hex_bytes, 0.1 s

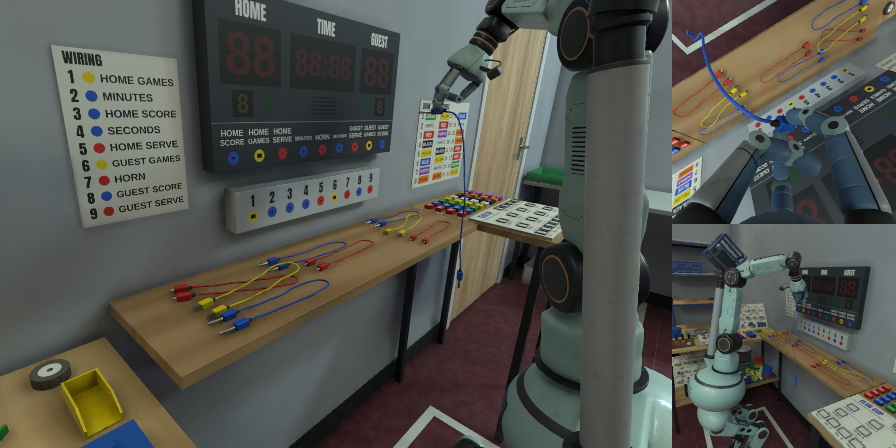R 248 13 944, -48 88 6, -87 -48 10, 21, tips 0 29 102, 14 3 146, -12 2 145. Base. Camera 1262, 1 32 95, 100 -5 0

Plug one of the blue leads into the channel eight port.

7C87528F78308097F3F54800800800800800800800800800800800800
